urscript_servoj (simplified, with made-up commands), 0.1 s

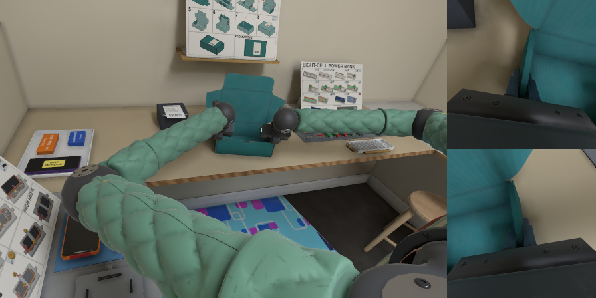R joints 68 55 -83 115 -144 85 -88, 781 -319 26, 53 -29 -80, -48 -87 0, 9. L joints 69 20 -81 90 45 -64 44, 889 -122 24, 52 -28 -81, -50 -87 -2, 13. Torso joints 608. Base. Camera 122 426 600, 66 -51 -56, -54 -83 13
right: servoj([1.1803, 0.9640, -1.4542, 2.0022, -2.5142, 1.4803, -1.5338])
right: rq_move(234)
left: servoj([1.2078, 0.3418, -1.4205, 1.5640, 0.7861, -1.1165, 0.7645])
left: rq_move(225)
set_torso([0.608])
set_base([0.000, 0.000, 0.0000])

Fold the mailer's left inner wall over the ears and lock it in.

right: servoj([1.1741, 0.9638, -1.4648, 2.0061, -2.5550, 1.4708, -1.5270])
right: rq_move(238)
left: servoj([1.1877, 0.3380, -1.4471, 1.5575, 0.6839, -1.0842, 0.7917])
left: rq_move(198)
set_torso([0.605])
set_base([0.000, 0.000, 0.0002])
